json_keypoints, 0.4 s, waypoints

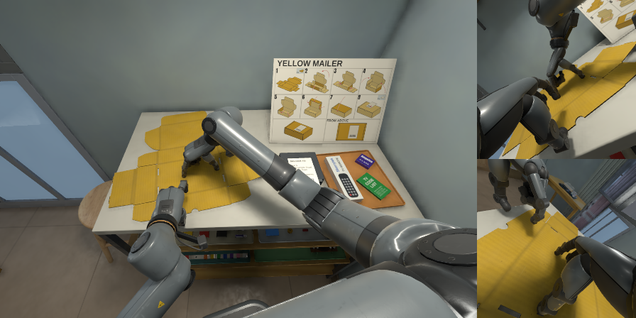R 577 -19 15, 1 2 -100, 12 99 2, 68, tips 17 -13 121, 28 99 125, 6 44 75, -13 41 67. L 450 48 39, 40 -8 -91, -90 15 -41, 39, tips 17 -9 116, 27 -84 117, 6 -44 75, -13 -40 67. Base. Head -17 50. Camera 121 -23 592, 62 -19 -77, -29 -96 0
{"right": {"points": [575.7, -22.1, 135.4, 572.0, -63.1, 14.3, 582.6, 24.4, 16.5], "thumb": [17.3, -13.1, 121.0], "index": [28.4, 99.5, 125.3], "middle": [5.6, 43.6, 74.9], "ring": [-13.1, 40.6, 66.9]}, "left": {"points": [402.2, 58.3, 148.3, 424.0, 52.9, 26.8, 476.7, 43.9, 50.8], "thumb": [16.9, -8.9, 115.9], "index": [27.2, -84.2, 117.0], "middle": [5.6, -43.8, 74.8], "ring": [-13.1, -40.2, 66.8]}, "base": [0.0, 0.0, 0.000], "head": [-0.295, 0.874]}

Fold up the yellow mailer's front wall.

{"right": {"points": [573.5, -22.7, 129.3, 568.9, -59.5, 8.6, 578.2, 18.2, 10.0], "thumb": [20.3, -8.0, 122.0], "index": [27.1, 90.0, 127.1], "middle": [5.6, 43.5, 75.3], "ring": [-13.1, 40.3, 67.5]}, "left": {"points": [405.3, 59.9, 156.2, 426.6, 54.3, 34.7, 479.5, 45.3, 58.5], "thumb": [17.2, -9.3, 115.3], "index": [27.6, -84.2, 117.0], "middle": [5.6, -43.8, 74.9], "ring": [-13.2, -40.2, 66.9]}, "head": [-0.294, 0.873]}
